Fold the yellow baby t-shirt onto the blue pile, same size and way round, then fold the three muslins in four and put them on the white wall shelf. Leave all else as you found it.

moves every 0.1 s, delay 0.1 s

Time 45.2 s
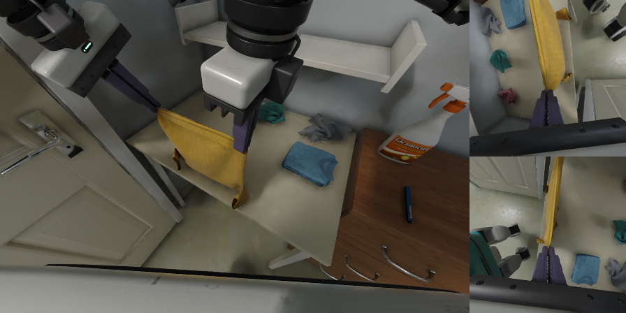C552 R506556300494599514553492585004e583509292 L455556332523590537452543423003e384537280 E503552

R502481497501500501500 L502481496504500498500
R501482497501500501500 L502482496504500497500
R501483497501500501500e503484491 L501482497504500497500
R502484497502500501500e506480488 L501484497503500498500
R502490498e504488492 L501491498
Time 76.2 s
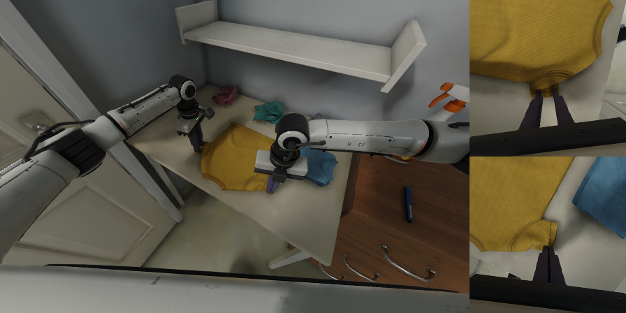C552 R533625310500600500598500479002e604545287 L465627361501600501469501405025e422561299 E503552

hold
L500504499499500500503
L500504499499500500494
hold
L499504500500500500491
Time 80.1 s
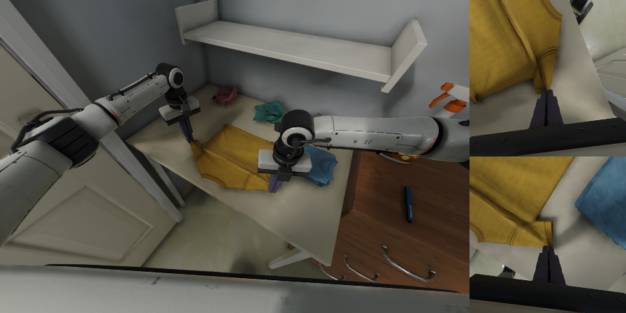C552 R535622310500600500599500490002e605544286 L456622367500600499423499436002e421556301 E503552

R500503502 L503504500500502500500
R500504503 L504504500501503500500
R499504503500499500500 L504504500501503500500
R499504503 L504505501500503500500
R500504503 L505505501500503500500
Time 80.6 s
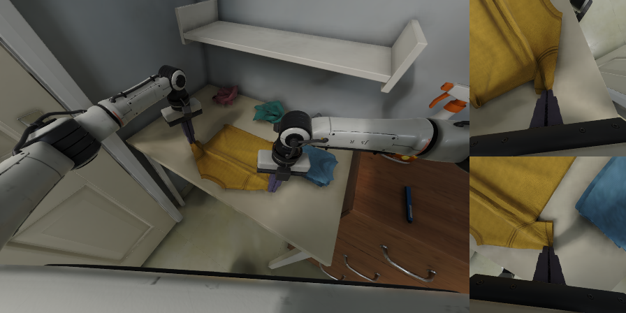C552 R535624311500600500599500490002e604545287 L457623367500600500421500439002e422556301 E503552

R500504502 L504504500
L502502500500501500500
R500501501 L501501500
hold
R500500500
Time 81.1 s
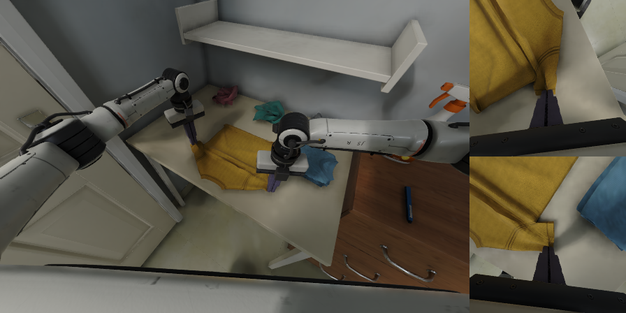C552 R534626312500600500600500491002e604546287 L459625367500600500419500441002e424557301 E503552

hold
hold
R501500500 L500502500
R502500499 L500504501
R503500499 L500504501
R503500499500500500511 L500502500500500500511
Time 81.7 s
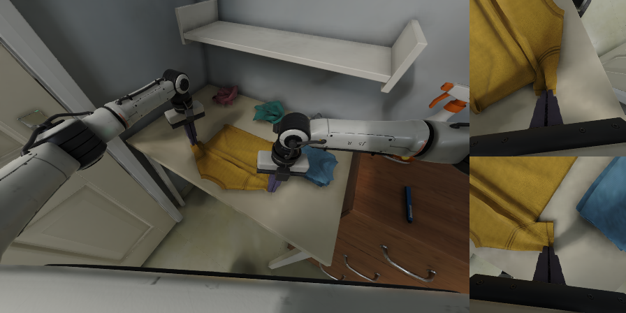C552 R535626312500600500600500491002e604546287 L459626367500600500419500441002e424557301 E503552

R503500499
R503500499500500500518 L500501500500501500525
R503499499
R503499499500500500510 L501500500
R503497499 L501498500
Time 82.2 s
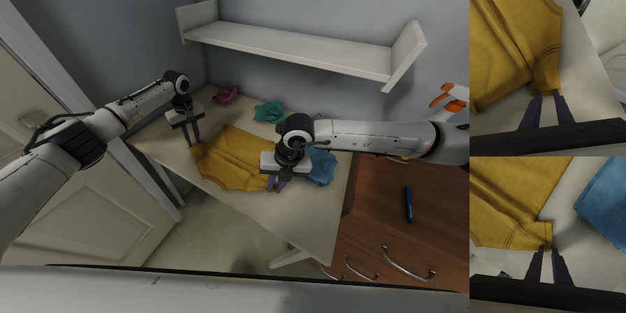C552 R536625311500600500600500491024e606545286 L459627367500600500419500442027e424558301 E503552

R502496499
L500498500
L499499500500500500503
hold
hold
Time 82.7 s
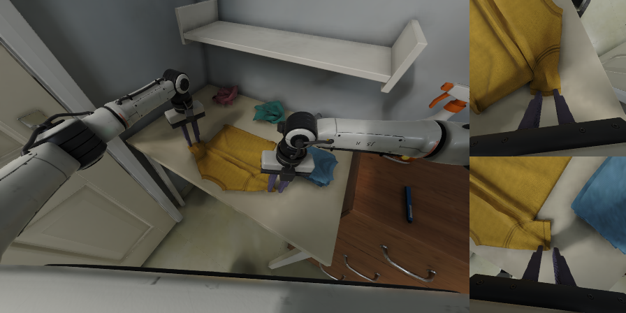C552 R537624311500600500600500491024e607545285 L459626367500600500419500442027e424557301 E503552

hold
L500500500500499500497
hold
hold
R500489501500500500503 L501487500500497500504
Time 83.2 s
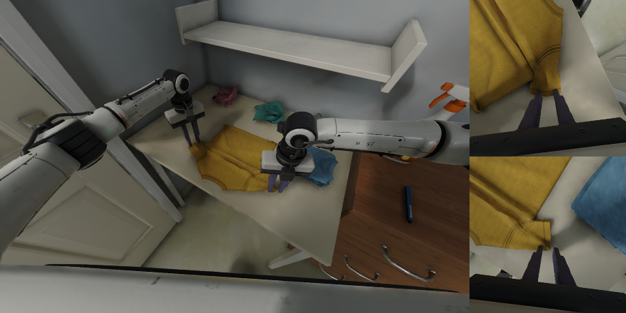C552 R537624311500600500600500491024e607545285 L459626367500600500419500441027e424557301 E503552

R500479502500500500506 L502475501500494500506
R500479502 L502474501501492500500
R500484503 L503481501500491500500
R500489504500501500500 L503488503500490498500
R500493506501502499500 L505493503501489497500
